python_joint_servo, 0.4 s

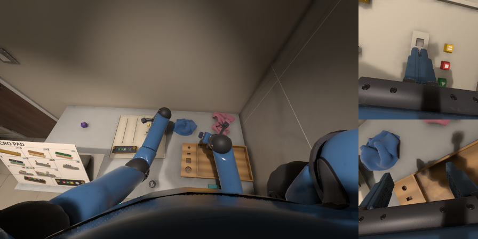R joints -6 -23 140 -8 -88 -145, 384 -214 162, 49 -9 -87, -47 -86 -18, 94. L joints -24 23 67 -28 -98 -75, 543 119 38, 6 48 -88, 99 -13 0, 3. Torso joints 708. Base. Camera 99 -10 840, 53 -7 -84, -14 -99 0
right.servo_j([-0.107, -0.393, 2.439, -0.138, -1.537, -2.524])
right.gripper.move(0.094)
left.servo_j([-0.425, 0.402, 1.161, -0.485, -1.704, -1.301])
left.gripper.move(0.003)
torso.move(0.708)
base.move(0.000, 0.000, 0.000)

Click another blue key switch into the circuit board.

left.servo_j([-0.422, 0.392, 1.217, -0.489, -1.743, -1.326])
left.gripper.move(0.000)
